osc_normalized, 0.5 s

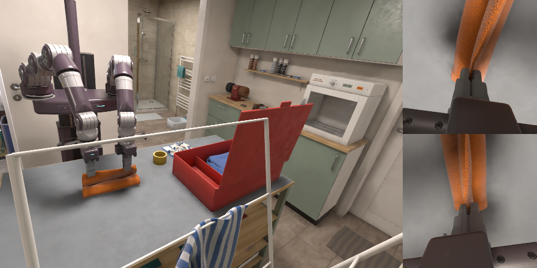R 538 -70 940, 1 0 -100, 100 0 1, 4. L 553 71 936, -1 0 -100, -100 -1 1, 6. Base. Camera 1333 -204 1462, -70 61 -38, 61 78 13

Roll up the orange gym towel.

[0.250, 0.005, -0.174, -0.003, -0.040, 0.002, 1.00, 0.245, -0.003, -0.170, 0.009, -0.046, -0.002, 0.87, 0.000, 0.000, 0.000]
